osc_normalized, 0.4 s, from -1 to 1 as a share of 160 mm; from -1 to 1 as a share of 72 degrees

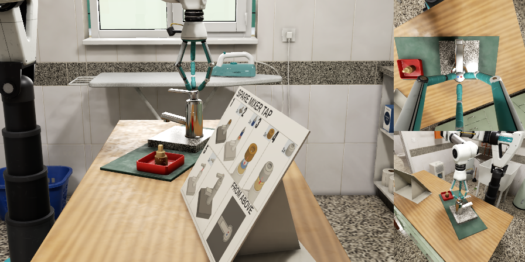R 575 -6 196, -1 0 -100, 80 60 0, 24, tips 0 -16 200, 17 9 199, -17 10 199. Camera 656 -1568 484, -5 96 -27, 100 5 0

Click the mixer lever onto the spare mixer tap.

[0.001, -0.001, -0.013, 0.000, 0.000, 0.000, 0.90, 0.000, 0.049, 0.000, -0.030, -0.013, 0.000, 0.030, -0.019, 0.000]
